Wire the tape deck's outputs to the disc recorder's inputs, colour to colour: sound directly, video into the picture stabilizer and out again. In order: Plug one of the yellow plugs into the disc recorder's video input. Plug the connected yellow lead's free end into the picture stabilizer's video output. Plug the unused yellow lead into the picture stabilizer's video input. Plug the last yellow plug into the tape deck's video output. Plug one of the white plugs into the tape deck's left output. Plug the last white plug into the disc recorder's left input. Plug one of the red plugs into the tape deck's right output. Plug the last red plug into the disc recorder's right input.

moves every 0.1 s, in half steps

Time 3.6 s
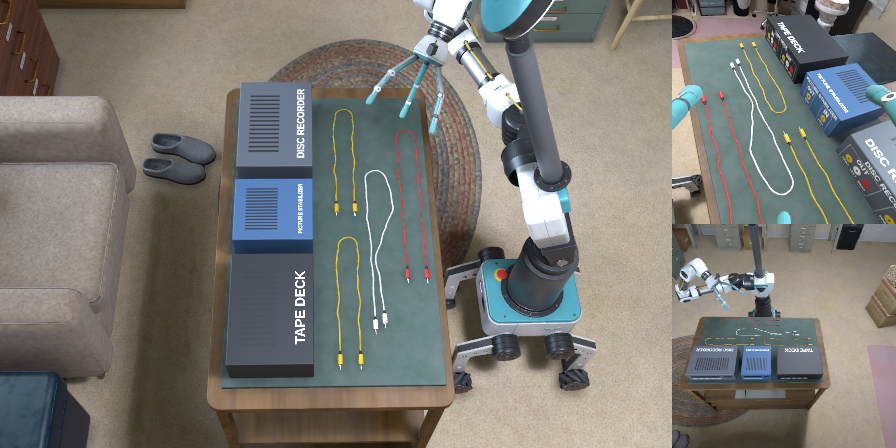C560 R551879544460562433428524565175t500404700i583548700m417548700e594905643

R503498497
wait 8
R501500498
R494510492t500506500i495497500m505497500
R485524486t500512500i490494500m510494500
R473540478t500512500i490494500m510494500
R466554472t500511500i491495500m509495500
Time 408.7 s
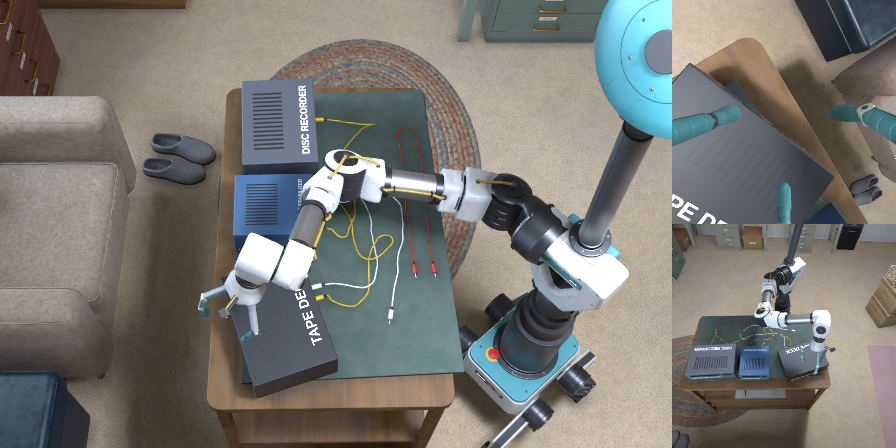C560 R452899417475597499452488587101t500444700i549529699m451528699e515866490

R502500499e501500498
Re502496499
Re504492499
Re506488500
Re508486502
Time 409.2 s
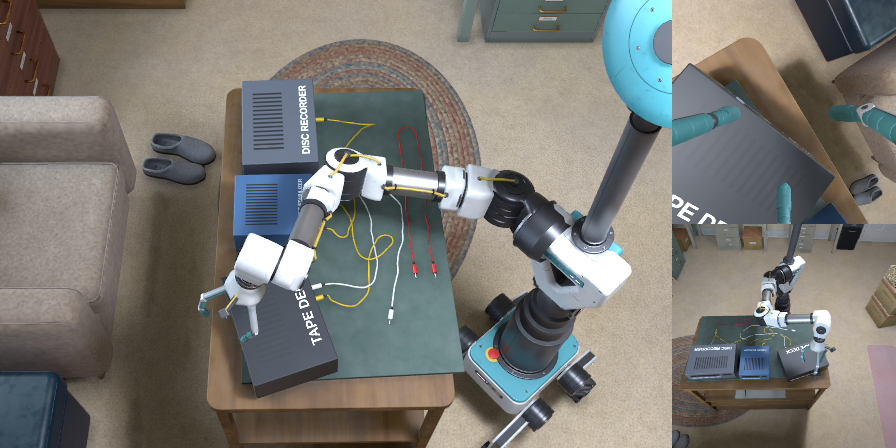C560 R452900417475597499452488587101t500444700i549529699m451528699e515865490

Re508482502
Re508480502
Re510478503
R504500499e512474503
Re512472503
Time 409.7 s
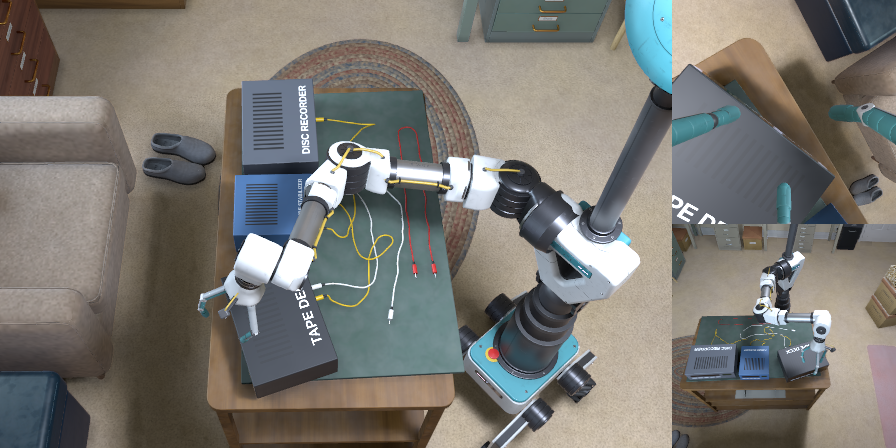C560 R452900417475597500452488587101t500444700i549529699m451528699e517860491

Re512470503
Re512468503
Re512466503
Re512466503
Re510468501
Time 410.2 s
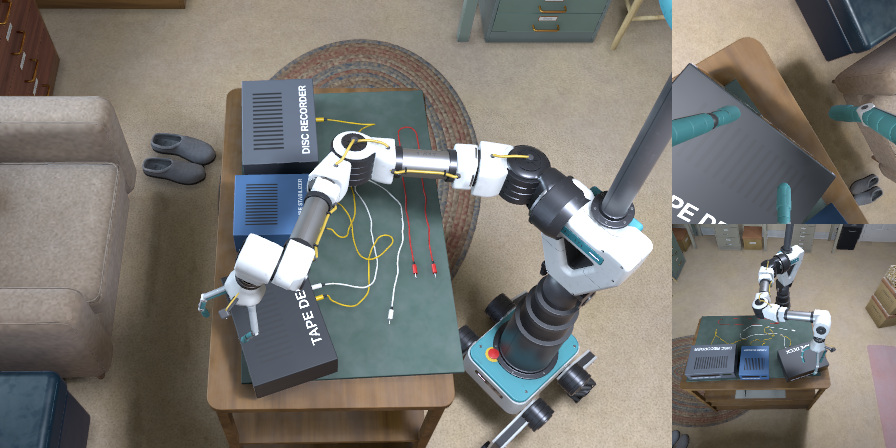C560 R452900417475597500452488587101t500444700i549529699m451528699e520853492

Re510468501
Re510468501
R504496501e510468501
Re510466501
Re508464500
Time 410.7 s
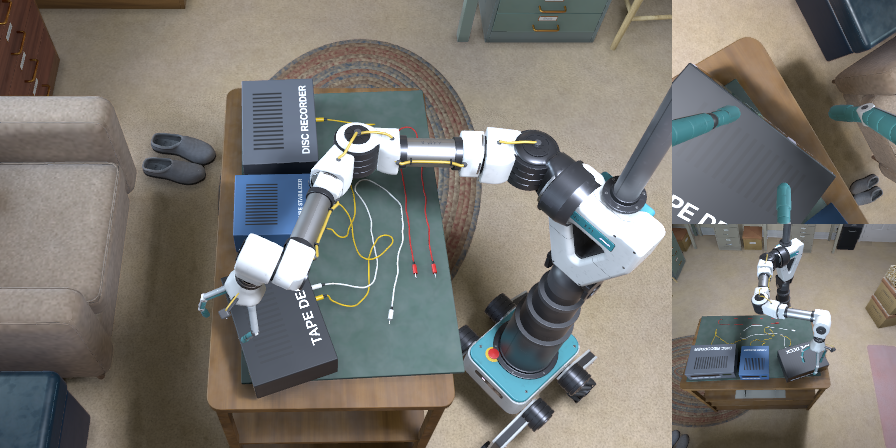C560 R452900417475597500452488587101t500444700i549529699m451528699e522845493

Re509468498
Re507468498
Re507468498
Re507468498
Re507468498
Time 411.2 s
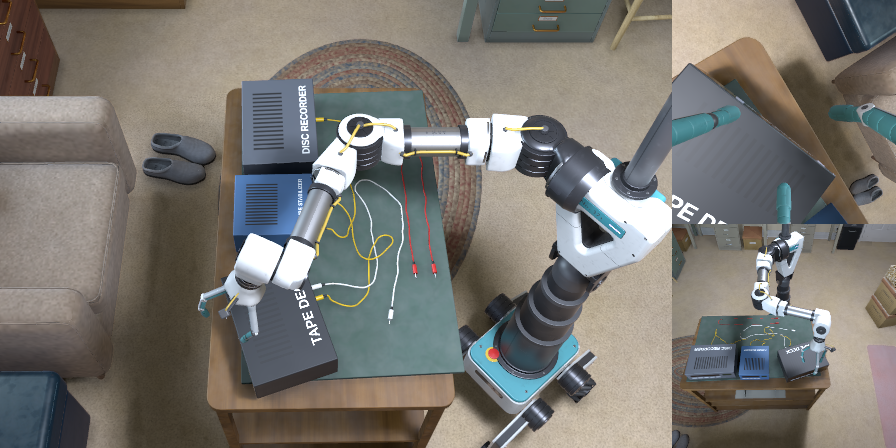C560 R452900417475597500452488587101t500444700i549529699m451528699e523838493

Re507468498
Re505466495
R504496499e505468495
Re505472495
hold
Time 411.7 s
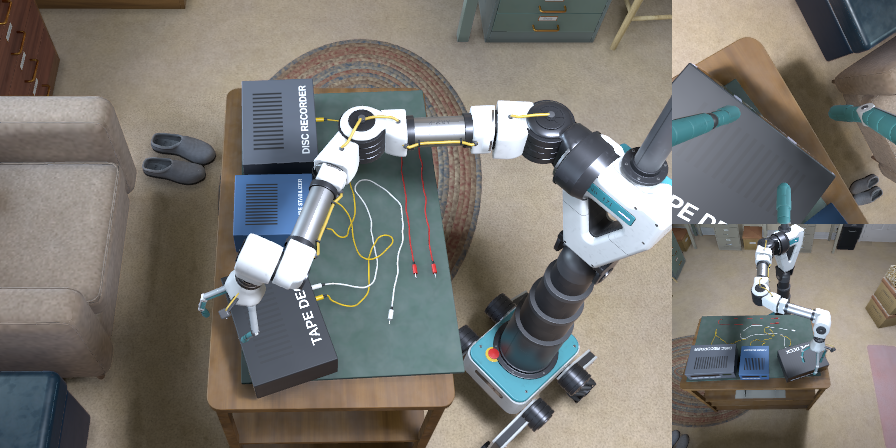C560 R452900417475597500452488587101t500444700i549529699m451528699e524831493

Re503482497
R504496501e503486497
Re502486494
hold
hold
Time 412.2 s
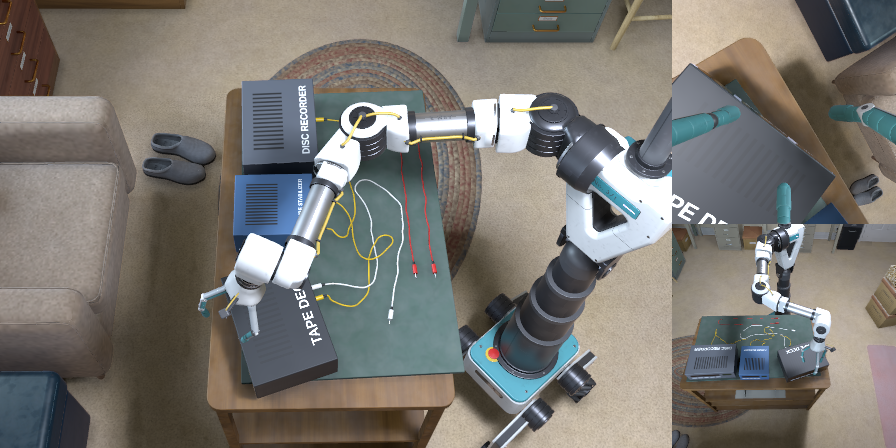C560 R452900417475597499452488587101t500444700i549529699m451528699e525828492

hold
hold
hold
R518494509499500504500
R538494521500498508500
R567494537500498515500e507500587
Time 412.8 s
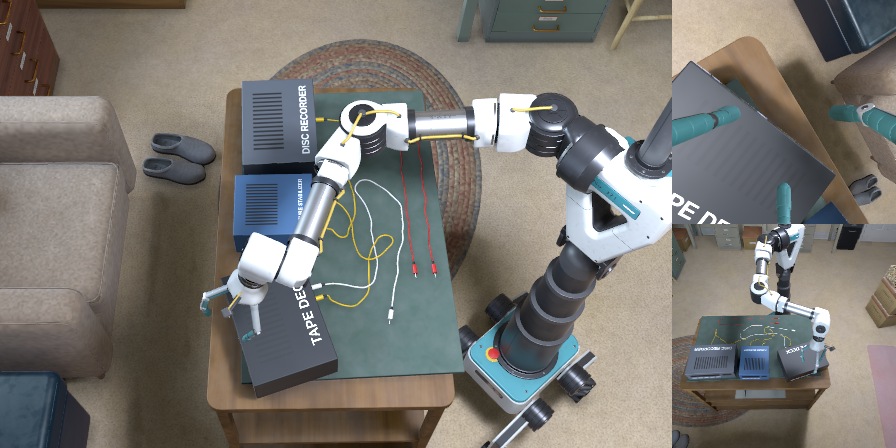C560 R453900417474597499452487587101t500444700i549529699m451528699e525828496

R590494549499496520500e513498611
R608494561498494524500
R621496566498494524500
R626494570499494527500
R627494568499494527500
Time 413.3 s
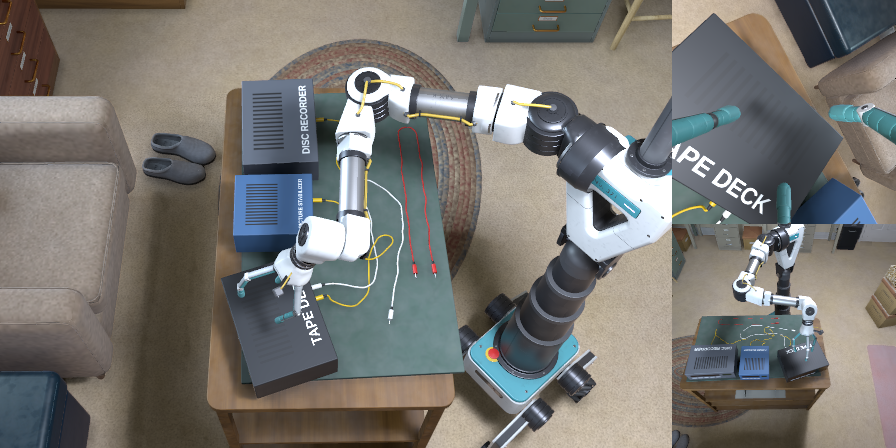C560 R473899429457590497452480585101t500444700i549529699m451528699e529829520

R621496564499494525500
R610494559498494522500e536500582
R591494548499496518500e528494564
R569496535499496512500e523496546
R542496520500498508500
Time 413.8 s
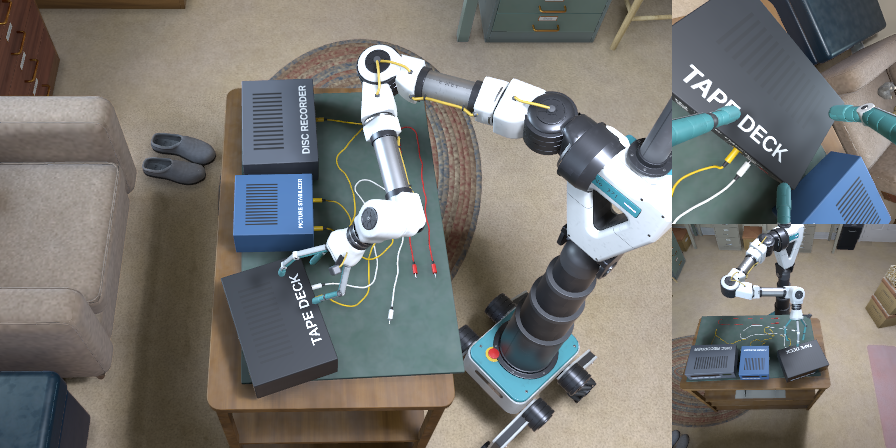C560 R493898441444582495452473584101t500444700i549529699m451528699e536829535

hold
hold
hold
hold
hold
Re506516508
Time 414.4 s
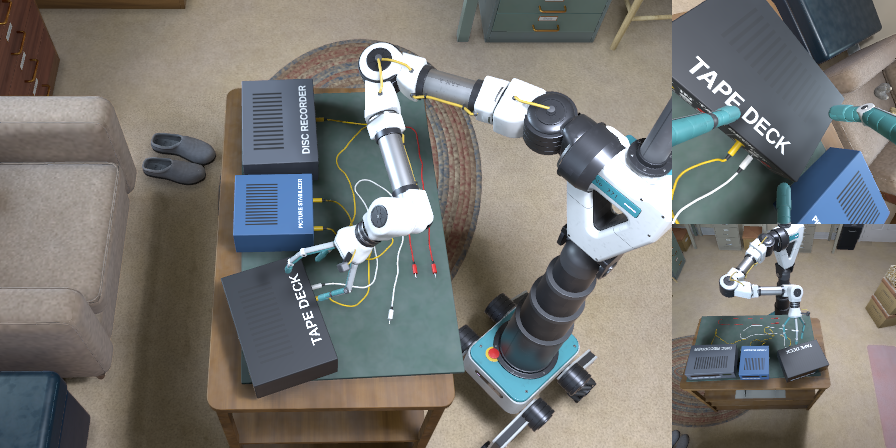C560 R495898442442582494452472583101t500444700i549529699m451528699e537829536

Re509530506
Re511540507
Re512542508
Re512542508
Re513544506
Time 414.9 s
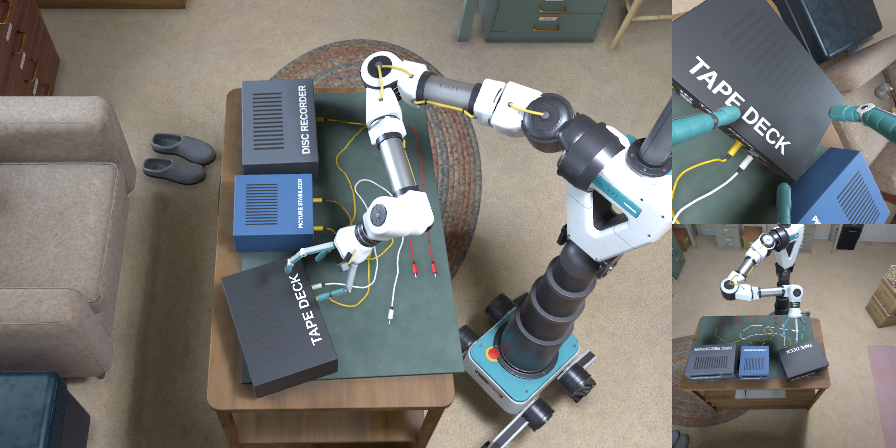C560 R495898442443582494452472583101t500444700i549529699m451528699e538837537

Re514546504
Re516548502
Re518552503
Re519556499
Re521560498
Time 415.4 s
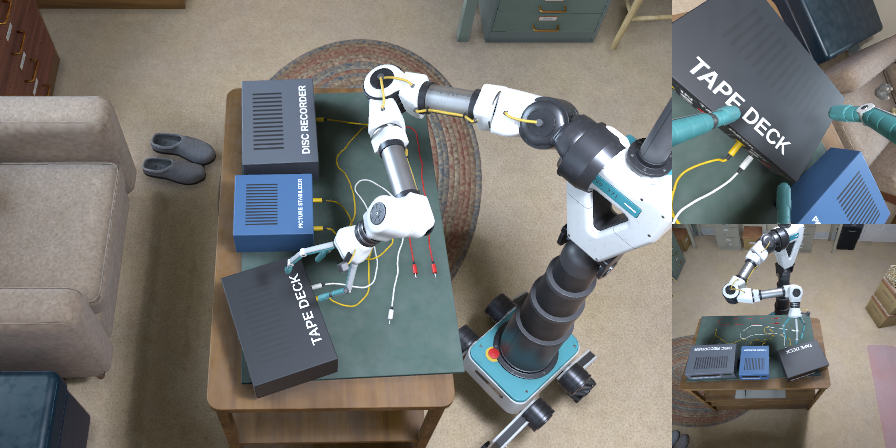C560 R495898442443582494452472583101t500444700i549529699m451528699e541847536

Re522564494
Re525568490
Re528572487
Re534578482
Re537582477
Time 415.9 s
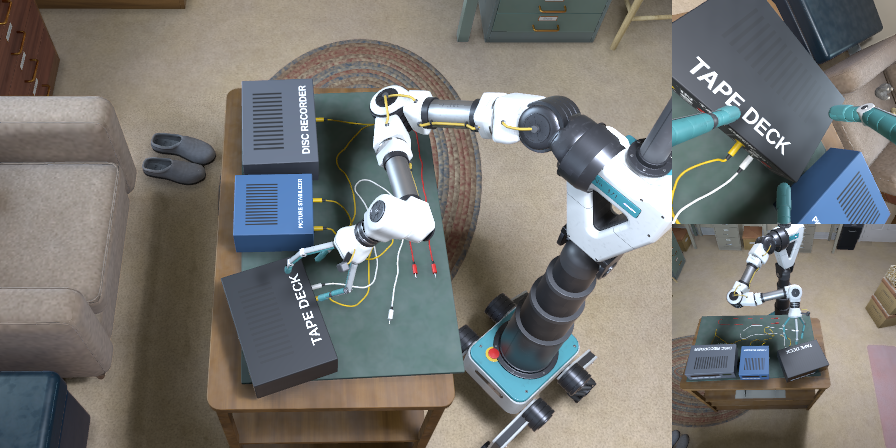C560 R495897442443582494452472583101t500444700i549529699m451528699e546862533

Re541584470
Re545586465
Re547586457
Re551586452
Re553584444
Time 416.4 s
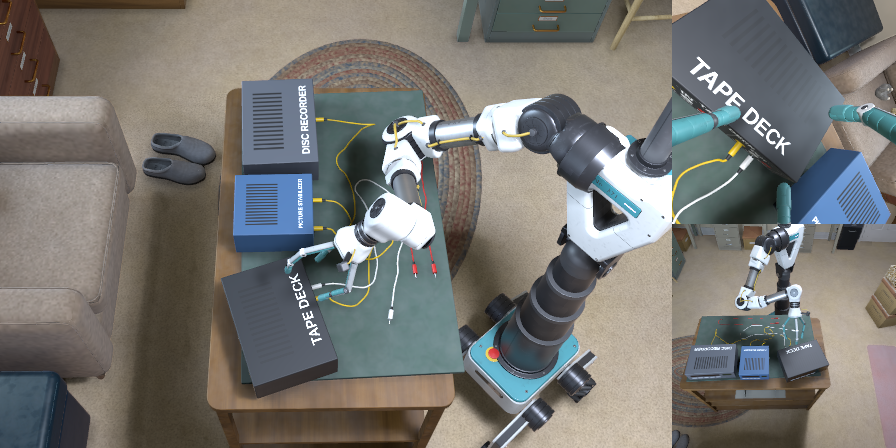C560 R495897442443582494452473583101t500444700i549529699m451528699e554880524

Re556580439
Re555574434
Re556568430
Re557564426
Re558558423
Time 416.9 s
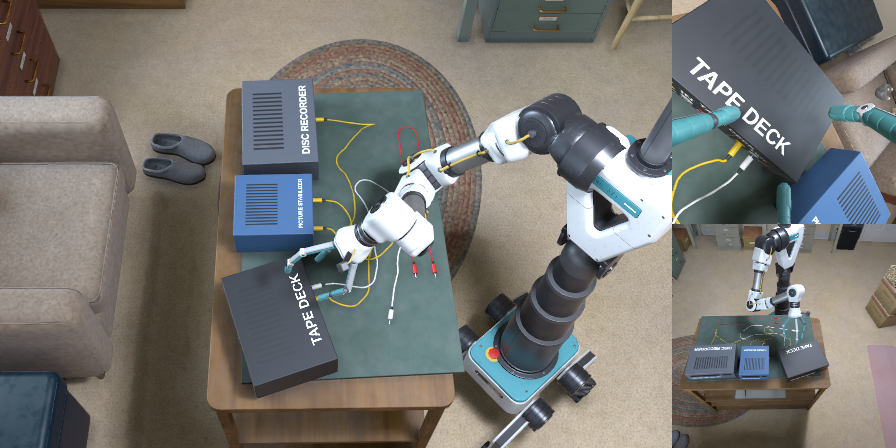C560 R495897442443582494452473583101t500444700i549529699m451528699e565895510

Re558552418
Re558546416
Re557540412
R502498501e558532410
Re556526409
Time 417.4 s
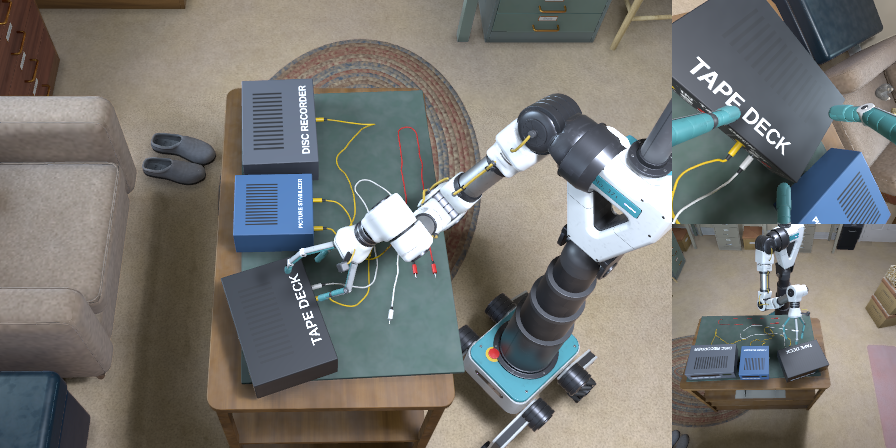C560 R495898442443582494452473583101t500444700i549529699m451528699e577904492

R504498501e555520411
R515502506501500502500e552520446
R529508514500500506500
R548516528501498513500
R566522539500496516500
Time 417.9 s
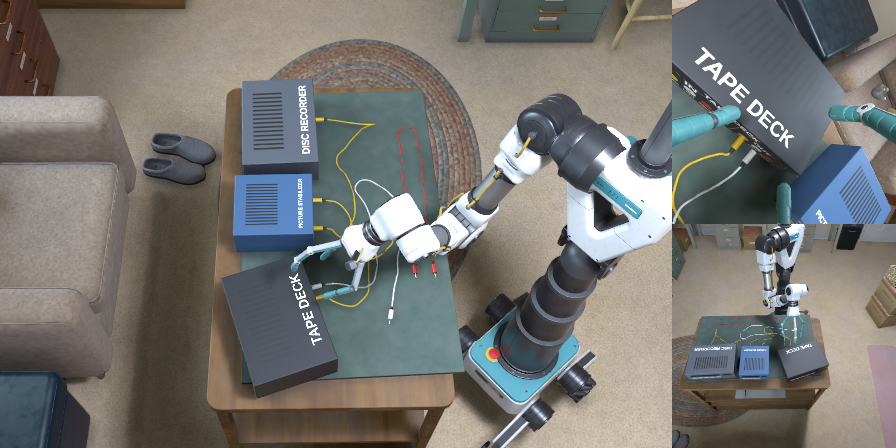C560 R499899444440580494452471583101t500444700i549529699m451528699e589909483

R582530547499494520500
R594534552498492522500e641526615
R595534553498492522500e649514623
R587530546499492520500e650500611
R567522535498494516500e660498521
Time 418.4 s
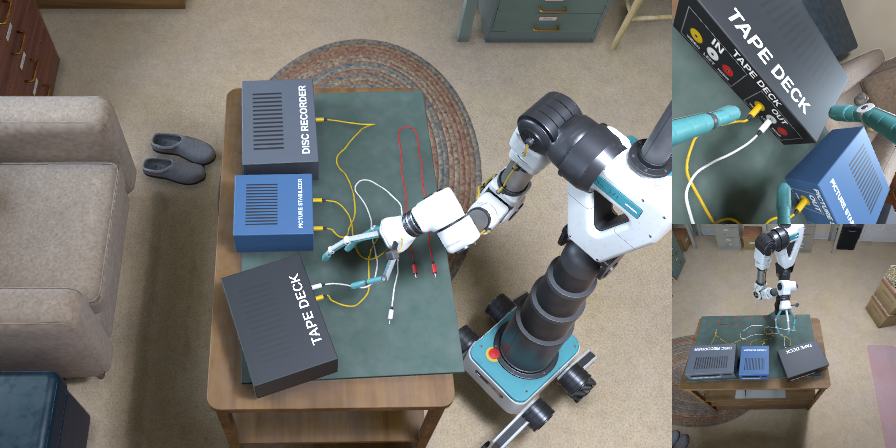C560 R516906454429570489453465581101t500444700i549529699m451528699e616914504

R544514522499496510500e665496421
R527508514e650492352
Re602486368
hold
hold
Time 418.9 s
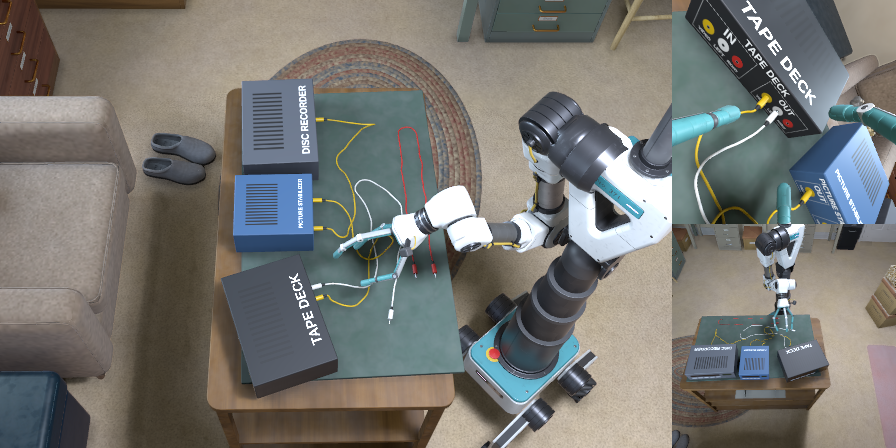C560 R521907456427567488453463580101t500444700i549529699m451528699e642912486

R501500502
hold
hold
hold
R503498497 B500500499
R502498492 B499500497
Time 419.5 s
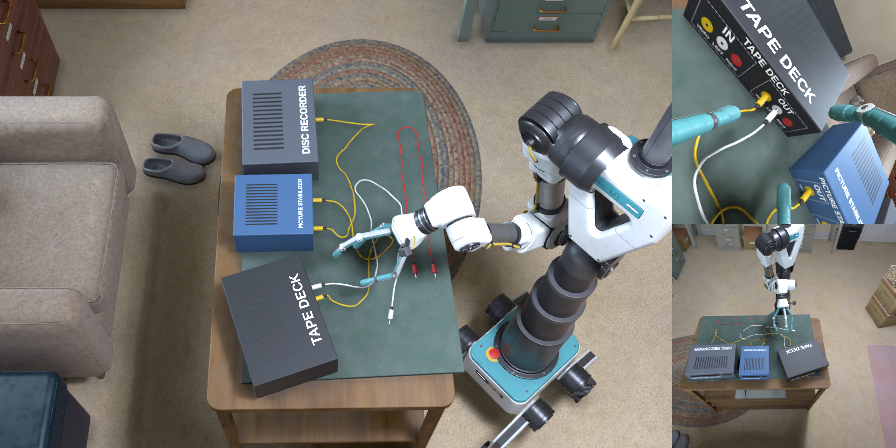C560 R520907456427568488453463580101t500444700i549529699m451528699e643912485

R501498490499498502500 B499501496
R500496485 B499501494
R499496481500496500500 B499501493
R498496477500496500500 B498500491
R497498474500494500500 B497501490
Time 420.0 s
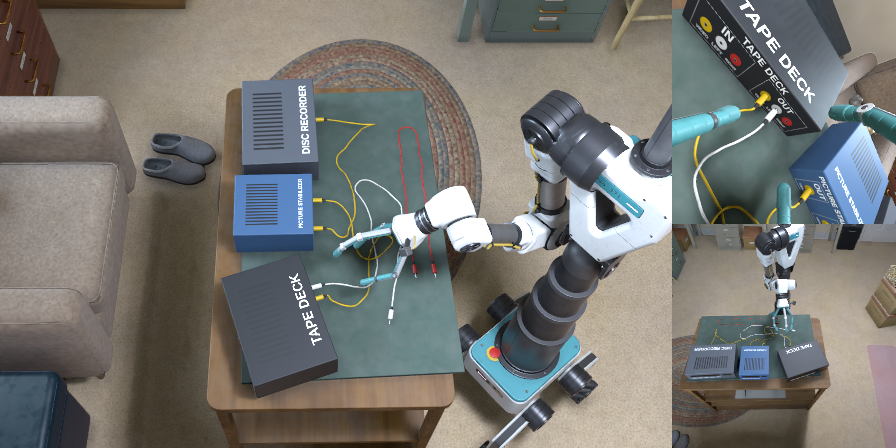C560 R520907457427567489454463581101t500444700i549529699m451528699e643912484

R496498470500494500500 B497501489
R495498465500494500500 B497501487
R494498461500492500500 B497501486
R495498459500492500500 B496501484
R495496457500492500500 B496501483
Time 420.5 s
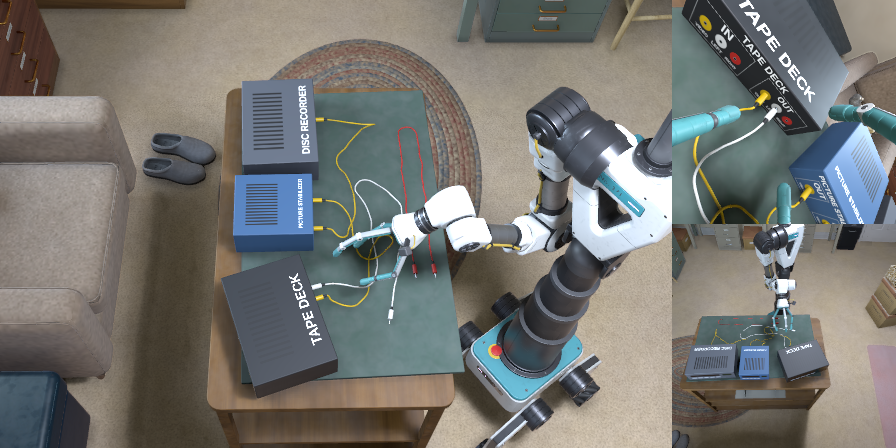C560 R520907457427568489454463581101t500444700i549529699m451528699e643913483

R494496453499490502500 B496502482
R493498450499490502500 B496502482
R492498446500490500500 B496502480
R492498444500490500500e474504489 B495502479
R491498444500488500500e472504488 B495502478
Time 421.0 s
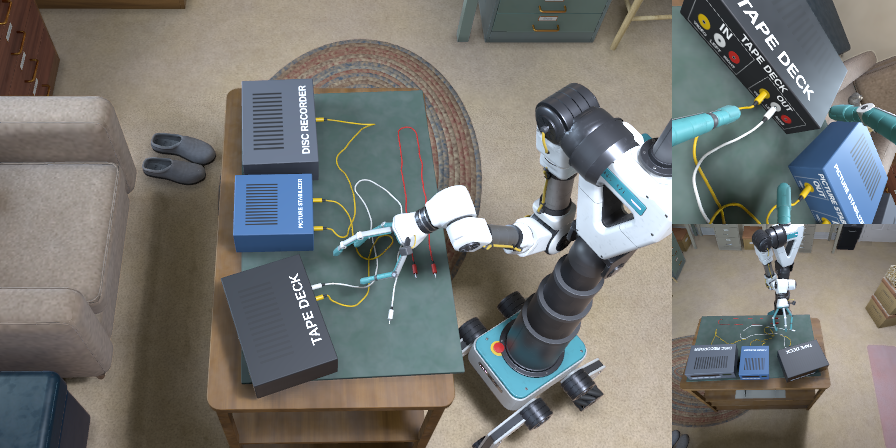C560 R521907458427567489454463581101t500444700i549529699m451528699e644913481

R490496439500488500500e474502489 B495501478
R490496439500488500500e477500485 B495502477
R488498437500486500500 B495502476
R491498435500486500500 B495502476
R491498433500486500500 B494502476
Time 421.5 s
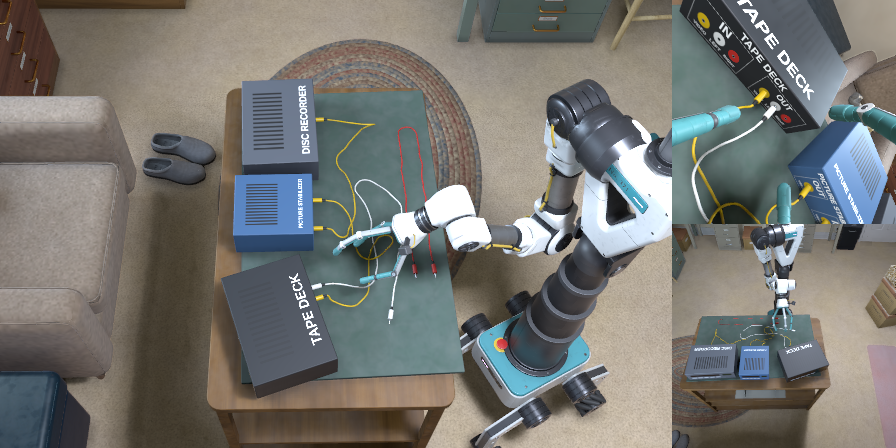C560 R520907458427568489454463581101t500444700i549529699m451528699e644913481

R489496433499486502500 B494502475
R490496431499486502500 B494502475
R490498431500486500500 B494502475
R488498430500486500500 B494502475
R490498431500488500500 B495502475
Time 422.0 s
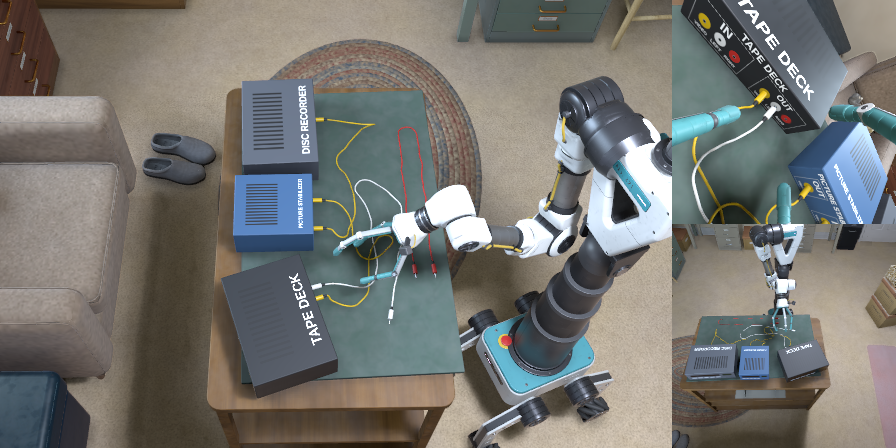C560 R521907458427567489454463581101t500444700i549529699m451528699e645912479

R489496433500488500500e476498487 B495502475
R490496431500486500500 B494503475
R489498433500486500500 B494503476
R489496435499486502500 B495502476
R489498435499488502500 B495501477
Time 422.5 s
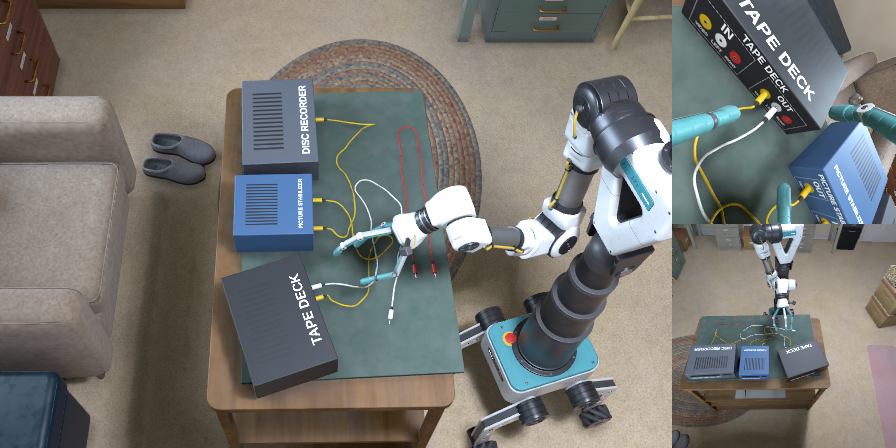C560 R521907457427567489454463580101t500444700i549529699m451528699e645911478

R488498439500488500500 B495502477
R492498440500488500500 B495502478
R492498440500488500500 B495502479
R491498442500488500500 B495502480
R492496446498490499500 B496502480
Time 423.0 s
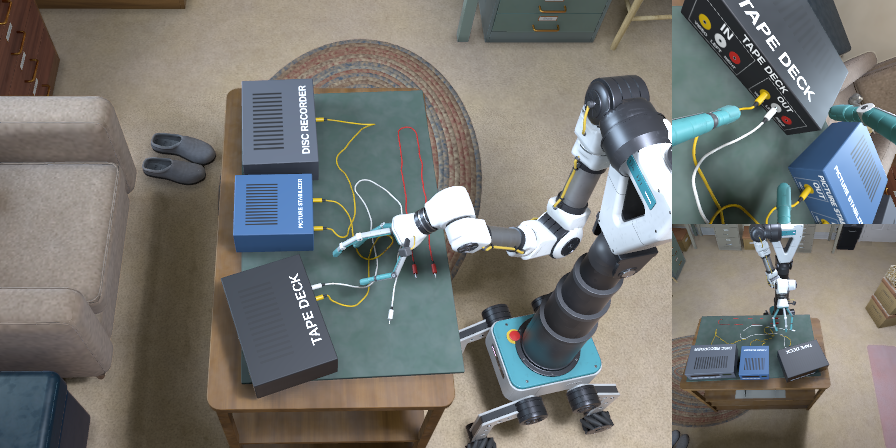C560 R520908457427567489454463580101t500444700i549529699m451528699e647910477

R493496448500490500500 B496501481
R492498452500490500500 B496501483
R493498457499490502500e488498499 B496501485
R495496459499492502500e488498499 B497501485
R494498461500492500500 B497501486
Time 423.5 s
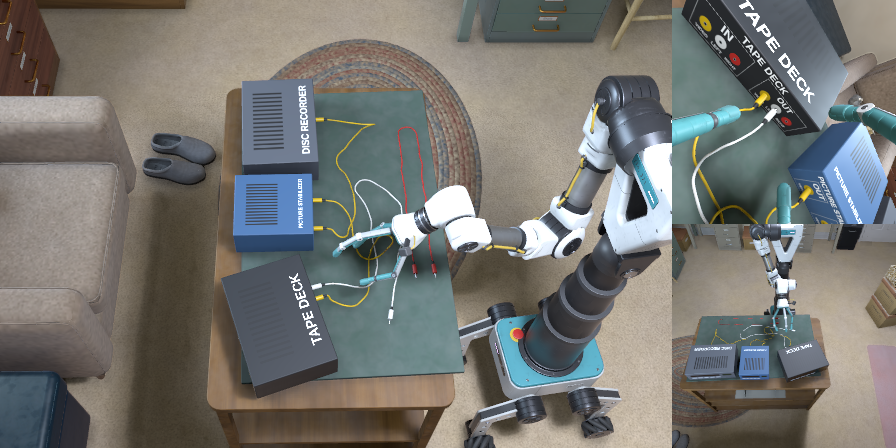C560 R520907457427567489453463580101t500444700i549529699m451528699e647909477

R495498464500494500500 B497501488
R496498468500494500500 B497501490
R497498472 B498501491
R496498476500496500500 B499501492
R498498479500496500500 B499501493
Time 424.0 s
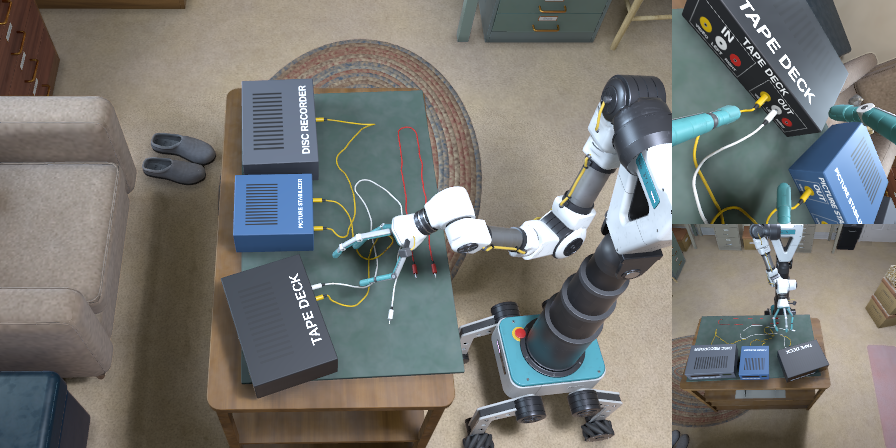C560 R520907456427567489453463580101t500444700i549529699m451528699e648908476

R498496483 B499500495
R501496488 B499500497
R502496492500498500500
R501498496
hold
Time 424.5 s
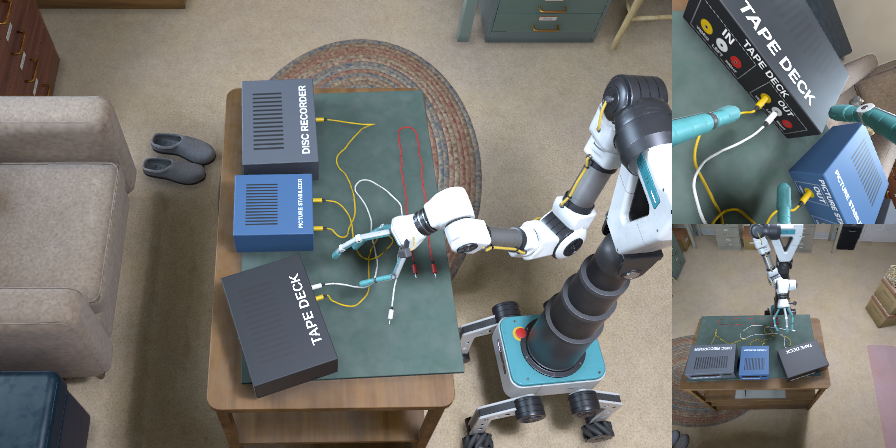C560 R520907455427567488453463580101t500444700i549529699m451528699e648908476

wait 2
R501496496
R497492489499498502500e489500509
R486486474499494504500e477502525
R477482456496488505500e458504547
R466478441496482507500e438502566
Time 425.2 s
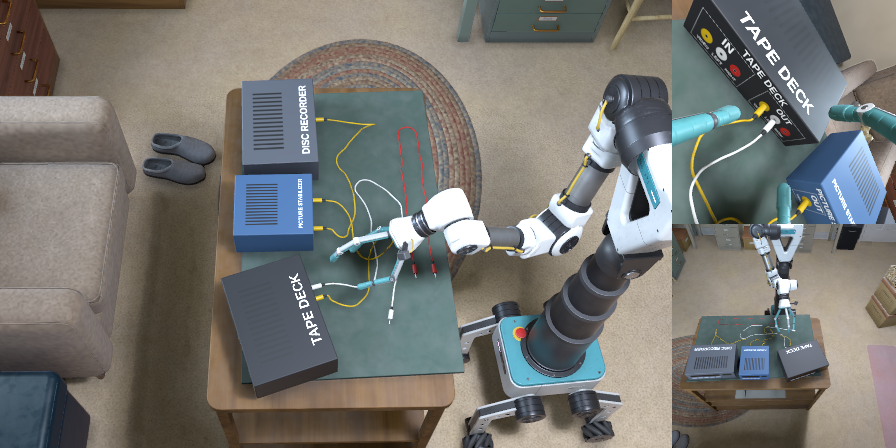C560 R518906452427566486451463579101t500444700i549529699m451528699e645908479

R461480431496478507500e421498584
R461490431497476503500e408490603
R462504440498476499500e400480618
R466522458502478494500e394468629
R467540483505482489500e395456633
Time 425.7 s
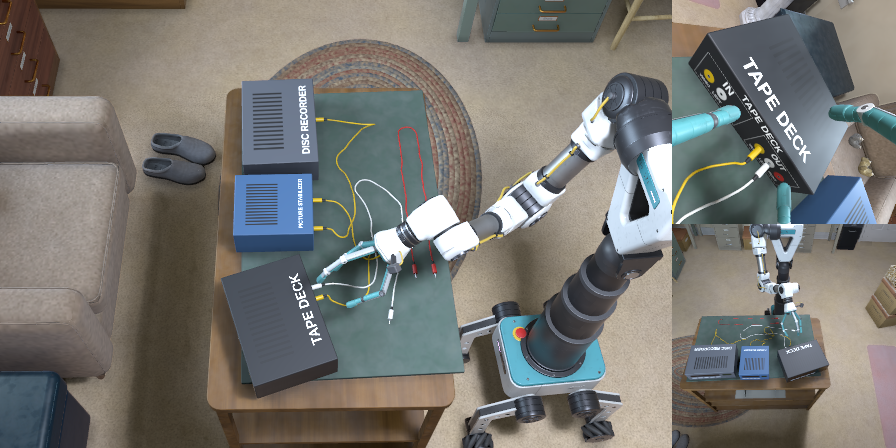C560 R510904440428564475442463572101t500444700i549529699m451528699e627905499

R468554512507488483500e402444633
R469562539508494479500e411436627
R469560560508500479500e424434618
R474556572508506479500e441438604
R479546571507508483500e455446583
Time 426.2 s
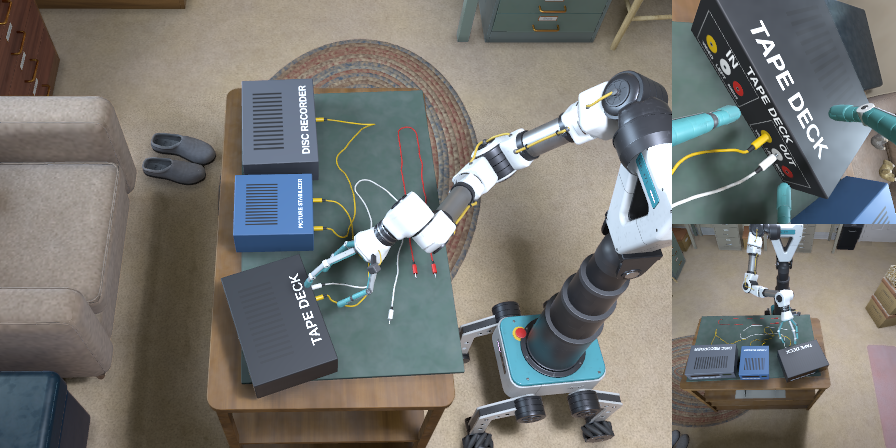C560 R504917446438575476434467567101t500444700i549529699m451528699e610894524

R484532558506508487500e469458560
R492518537e482472536
R497508518
R501500504501500498500
hold
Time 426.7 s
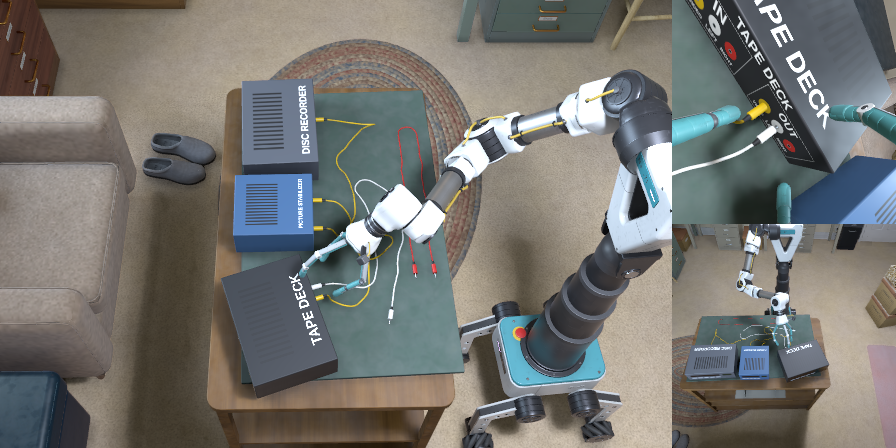C560 R502922454442579479434469569101t500444700i549529699m451528699e606888532

hold
hold
R502508499501500498500
R502518499503500497500
R502528499
